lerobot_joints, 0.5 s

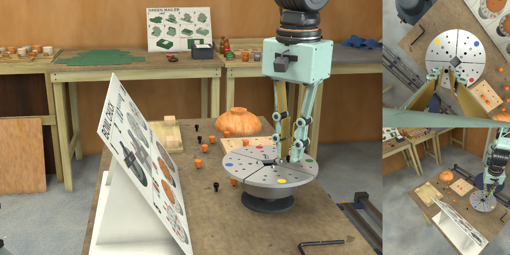R joints -25 40 89 0 51 -14, 799 361 125, 0 0 -100, 64 -77 0, 21. Torso joints 30. Base. Camera 1117 1251 507, -11 -94 -34, -99 11 -1
{"j1.pos": -25.2, "j2.pos": 40.4, "j3.pos": 88.5, "j4.pos": -0.3, "j5.pos": 51.1, "j6.pos": -14.1, "grip.pos": 12, "t1.pos": 30.4, "forward.pos": 0.0, "left.pos": 0.0, "turn_left.pos": 0.0}

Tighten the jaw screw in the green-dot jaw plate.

{"j1.pos": -25.2, "j2.pos": 40.0, "j3.pos": 88.2, "j4.pos": -0.3, "j5.pos": 51.8, "j6.pos": -19.2, "grip.pos": 12, "t1.pos": 30.4, "forward.pos": 0.0, "left.pos": 0.2, "turn_left.pos": 0.0}
